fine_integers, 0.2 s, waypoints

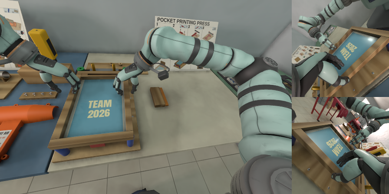R 494 -131 957, 3 -1 -100, 27 96 -1, 29, tips 13 19 105, 20 60 105, 6 60 106. L 546 56 975, 2 1 -100, 23 97 1, 32, tips 13 -17 104, 20 -61 106, 5 -62 106. Base. Head -26 33. Camera 211 -39 1252, 58 -36 -73, -42 -90 11
49403,-13078,95731,4245,30854,-158,2889,1271,1859,10464,1967,6014,10527,556,6001,10580,54584,5648,97539,3649,31035,130,3210,1267,-1706,10441,1999,-6144,10572,532,-6209,10576,0,0,0,-4518,5819

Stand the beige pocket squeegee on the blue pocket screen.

49673,-14861,97731,4248,30861,-155,6280,1263,18,10469,1970,7876,10533,558,7874,10505,55432,7459,100539,-550,31852,1002,3388,1275,-1597,10441,1995,-6086,10568,541,-6268,10573,22,90,1,-4488,5814
